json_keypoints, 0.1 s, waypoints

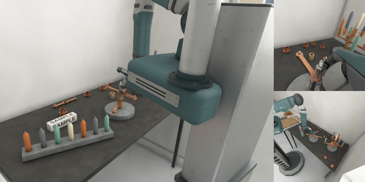R 552 -61 905, 33 35 -88, 73 -69 0, 14, tips 15 27 124, 15 66 126, 7 45 63. Base. Camera -275 478 1342, 72 -57 -40, -60 -80 7
{"arm": {"points": [513.2, -102.6, 1010.7, 540.0, -49.3, 905.2, 564.6, -72.5, 905.1], "thumb": [15.2, 26.6, 124.0], "index": [15.2, 66.0, 125.7], "middle": [6.8, 44.9, 63.0]}, "base": [0.0, 0.0, 0.000]}

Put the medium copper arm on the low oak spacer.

{"arm": {"points": [513.5, -102.2, 1010.4, 538.2, -47.3, 904.8, 566.6, -74.1, 904.7], "thumb": [15.1, 22.0, 124.1], "index": [15.2, 70.6, 125.9], "middle": [6.7, 43.9, 64.2]}, "base": [0.1, 0.0, 0.000]}
